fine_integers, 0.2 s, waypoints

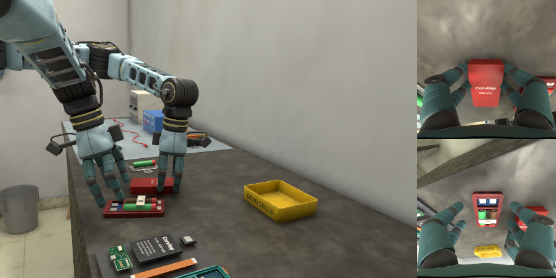R 407 62 918, 30 2 -95, -9 100 -1, 76, tips 19 -46 131, 19 46 131, -19 46 131, -19 -47 131. L 509 184 885, -10 -1 -99, 9 -100 0, 51, tips 19 32 130, 19 -35 131, -19 -35 131, -19 32 131. Base. Camera 561 -544 1178, 6 97 -24, 100 -5 5
40729,6218,91810,-1301,28283,118,7609,1864,-4596,13088,1857,4633,13097,-1857,4616,13108,-1857,-4686,13078,50883,18423,88490,31280,1469,-1650,5055,1865,3225,12991,1857,-3451,13092,-1857,-3452,13104,-1857,3230,13057,0,0,0

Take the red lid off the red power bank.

40602,6251,92242,-1191,26175,277,7571,1864,-4660,13121,1857,4656,13107,-1857,4578,13111,-1857,-4647,13081,50922,18409,88505,31278,1469,-1645,3605,1856,-291,11536,1857,1883,10213,-1857,1897,10205,-1857,-1808,10301,-1,-1,-2
